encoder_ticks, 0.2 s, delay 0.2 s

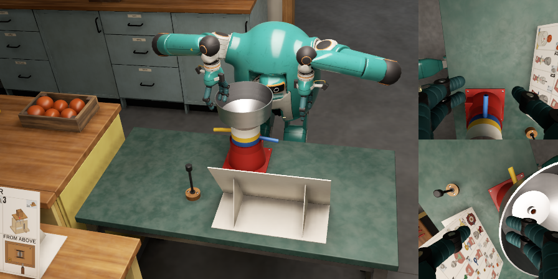R joints 128 59 -72 92 115 -104 -94, 474 -115 1114, -2 2 -100, -94 34 3, 47, tips 0 -32 145, 12 31 147, -12 31 147. L joints 102 77 -48 129 -67 103 81, 358 196 1035, 0 0 -100, 100 0 0, 62, tips 0 40 146, 12 -39 147, -12 -39 146. Torso joints 422. Base. Camera 1904 438 2101, -73 -31 -60, -32 94 -9
3500,2715,1234,3095,3354,866,977,47,0,-32,145,12,31,147,-12,31,147,3208,2922,1504,3515,1287,3225,2965,62,0,40,146,12,-39,147,-12,-39,146,422,0,0,2048

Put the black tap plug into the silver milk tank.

3457,2699,1187,2928,3273,880,792,47,0,-33,145,12,31,147,-12,32,147,3206,2922,1503,3515,1286,3224,2964,62,0,40,146,12,-39,147,-12,-39,146,423,0,0,2048
